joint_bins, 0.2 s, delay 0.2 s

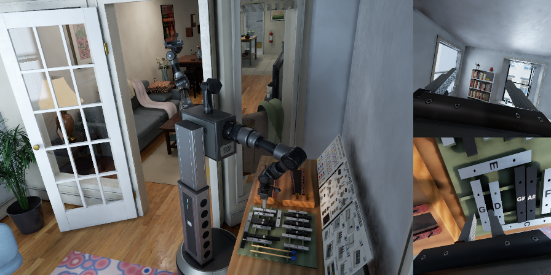R joints 51 88 -122 139 -28 -47 -10, 137 -426 69, 0 0 -100, -85 -52 0, 28. L joints 126 50 -6 54 -57 81 141, 176 491 1028, -63 -71 33, -75 66 -3, 110. Torso joints 803. Base. Camera -1086 -1409 1241, 57 71 -40, 76 -64 -6

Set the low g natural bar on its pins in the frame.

122 123 127 122 138 128 123 74 128 128 128 128 128 128 128 255 128 128 128 128
